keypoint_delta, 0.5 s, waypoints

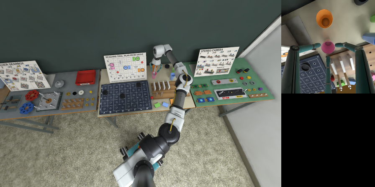R 147 929 745, -1 100 0, 72 0 -70, 58, tips 0 -37 199, 31 17 198, -29 17 199. Base. Head -36 62. Camera 1030, 0 89 46, 100 0 0

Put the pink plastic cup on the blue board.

R500532501493499507508499493t500497501i505503501m494504501 E501500
